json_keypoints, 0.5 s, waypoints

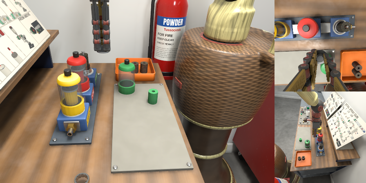R 515 93 1045, 1 -1 -100, -19 -98 1, 16. Camera 580 672 1242, -25 -81 -53, -96 27 3
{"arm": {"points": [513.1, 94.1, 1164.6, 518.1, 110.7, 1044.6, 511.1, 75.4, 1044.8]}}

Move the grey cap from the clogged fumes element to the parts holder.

{"arm": {"points": [471.2, 164.0, 1077.7, 474.6, 177.5, 957.8, 469.4, 150.9, 957.7]}}
